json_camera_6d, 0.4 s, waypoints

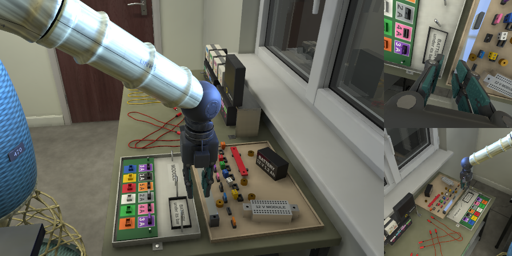R 14 142 762, -2 85 52, 99 -6 13, 28. Base. Camera 620, 0 -86 -51
{"arm": {"position": [0.014, 0.142, 0.762], "rotation": [-0.139, -0.519, 0.843, 0.990, -0.059, 0.127], "gripper": 0.028}, "base": [0.000, 0.000, 0.000]}

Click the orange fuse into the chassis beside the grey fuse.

{"arm": {"position": [0.095, 0.171, 0.738], "rotation": [-0.148, -0.510, 0.848, 0.989, -0.069, 0.131], "gripper": 0.028}, "base": [0.000, 0.000, 0.000]}
